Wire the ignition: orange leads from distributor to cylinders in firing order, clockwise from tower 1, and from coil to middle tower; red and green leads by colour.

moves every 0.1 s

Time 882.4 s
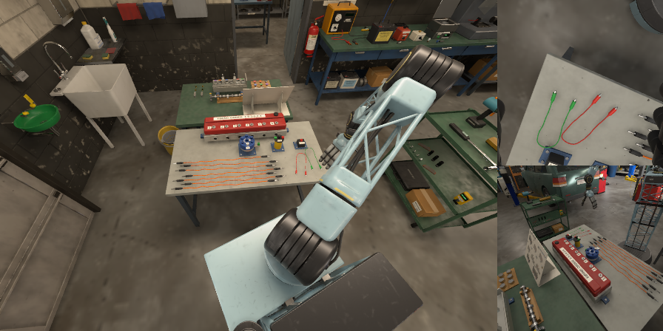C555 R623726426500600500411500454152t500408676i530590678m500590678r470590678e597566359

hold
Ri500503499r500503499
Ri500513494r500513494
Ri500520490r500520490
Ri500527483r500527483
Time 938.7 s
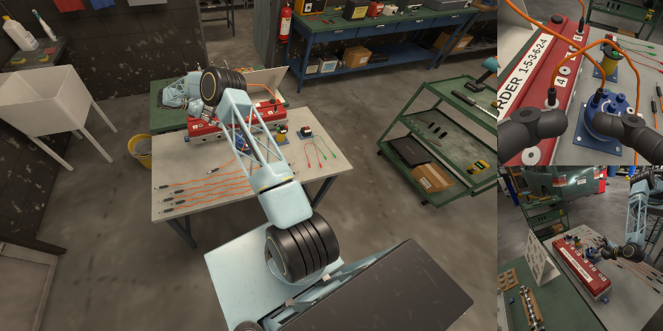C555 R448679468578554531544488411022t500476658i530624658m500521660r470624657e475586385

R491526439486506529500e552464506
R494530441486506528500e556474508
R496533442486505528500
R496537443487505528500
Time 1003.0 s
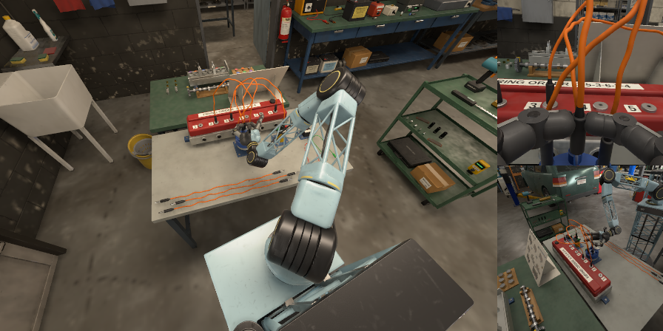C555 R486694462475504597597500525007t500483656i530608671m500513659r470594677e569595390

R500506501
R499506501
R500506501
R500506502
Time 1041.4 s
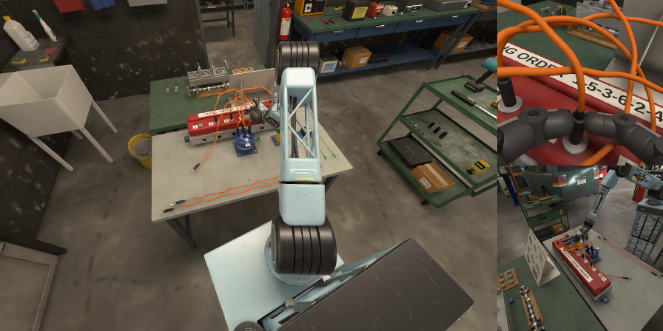C555 R488699498439539569573493568008t500482658i530625656m500513660r470627655e528573391

R499513500
Re495508504
hold
hold
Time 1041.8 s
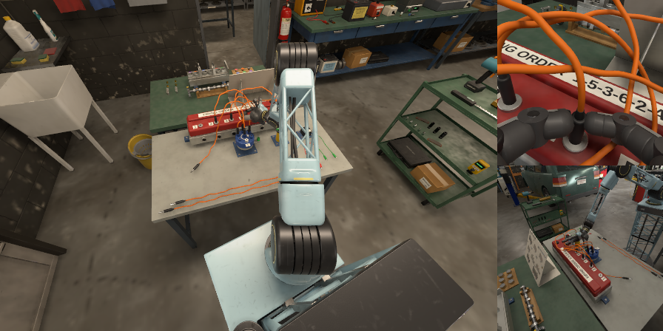C555 R488700498439539569573493568008t500482658i530625656m500513660r470627655e527574392

hold
R499506501t500499500i500499501m500504500r500498502
R499501500t500495500m500509500
R502498500t500493500m500511500
R506494498t500493500m500510501
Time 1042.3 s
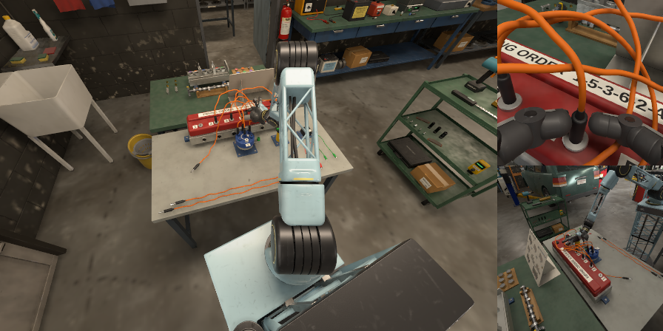C555 R488700497439540568573493568018t500479658i530625657m500520659r470625657e527572390

R513490495m500502501
R519484493t500497500m500498500
R524470492t500502500m500499500
R524455491500501500500t500507499i500497503m500496498r500498502
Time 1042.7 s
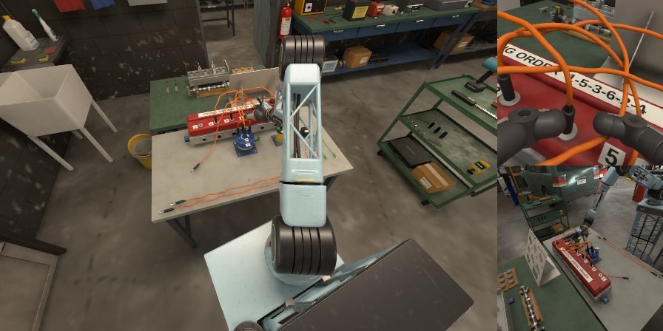C555 R495693495440540569573493568024t500475658i530624657m500522660r470625657e530567387

R515450486498505498500t500510497i500493506m500491495r500494505
R503457481494509495500t500500501i500500499m500499500r500500499
R487473477491513493500t500497501m500502502r500502498
R476489475489515492500i500505496
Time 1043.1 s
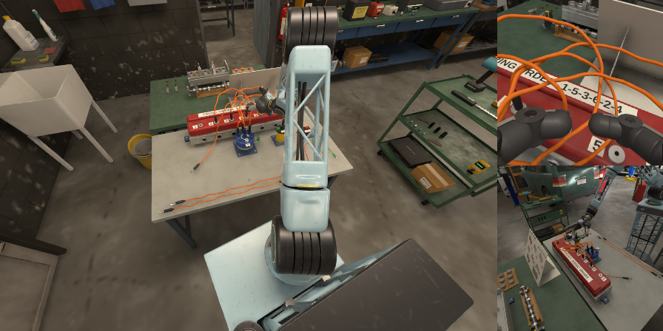C555 R498677489450547573580493560017t500479657i530622659m500519659r470623658e527548375

R470500474488517491500
R469503475488515492500
R471505476489513494500
R473507478490512495500
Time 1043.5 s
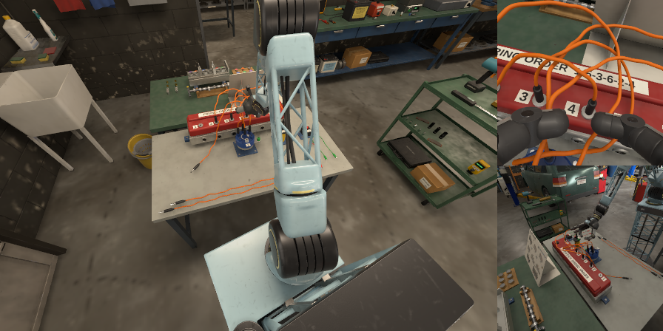C555 R488677479470562572590493544020t500477658i530625657m500521660r470625657e510538365

R473508479491512495500
R470507479491512496500
R470508478491511496500
R471510479491511496500
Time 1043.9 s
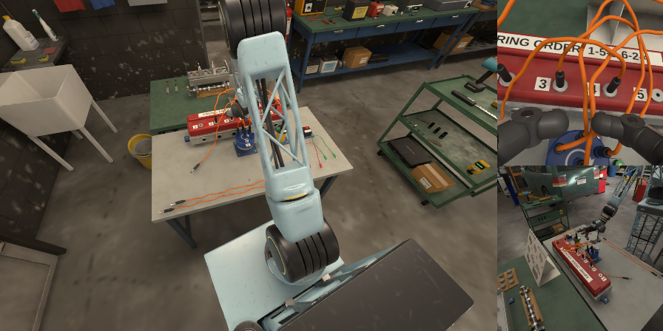C555 R478681470484572568595493530020t500477658i530625657m500521660r470625657e492536357

R470511479491511497500
R467511478490512497500
R466512477490512497500
R464513476489512498500
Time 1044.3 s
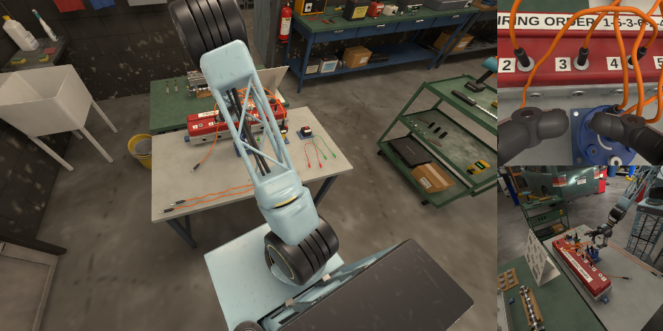C555 R466685461497581559598492516020t500477658i530625657m500521660r470625657e473538349

R462515473489513498500
R456519469486516498500
R448523464484519499500
R443526461482521500500e456529487
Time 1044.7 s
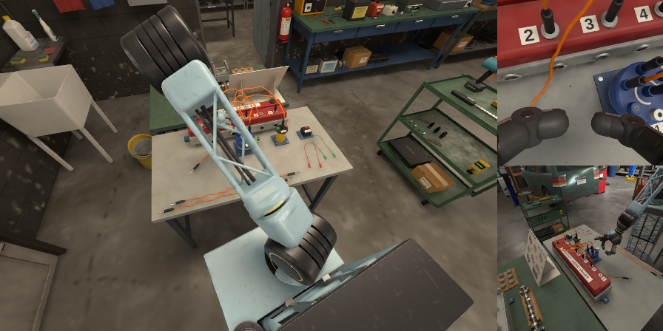C555 R449692448509590543600492496020t500477658i530625657m500521660r470625657e453546340

R444529461482521501500e466530496
R446531462481521503500e475531505
R448535463481522505500e481533513
R451538466480523507500e488535522
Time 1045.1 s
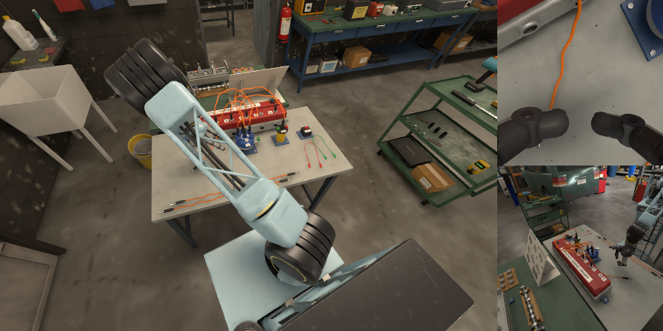C555 R428704432515598516594491468020t500477658i530625657m500521660r470625657e442558340

R456542470481523508500e494536528
R467543478485519508500e499534530
R479542485489514506500
R490535493494507504500
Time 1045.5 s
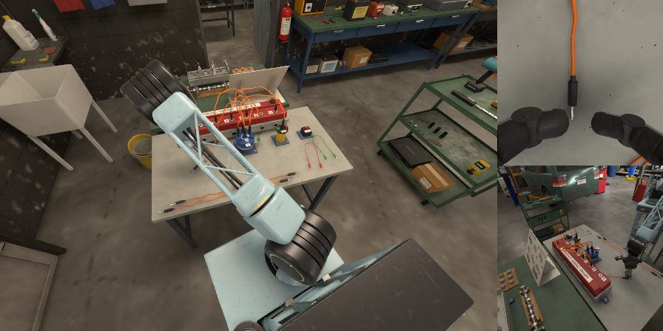C555 R414721422508599492584489446020t500477658i530625657m500521660r470625657e439571349

R497528498
R500515500
hold
R500500500
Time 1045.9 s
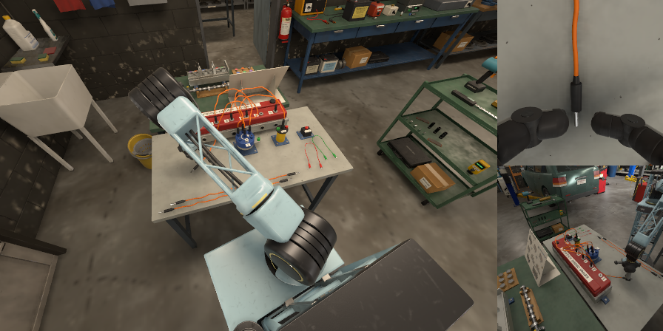C555 R413728421506599490583490445020t500477658i530625657m500521660r470625657e439576353

hold
hold
hold
R502508502500499500500
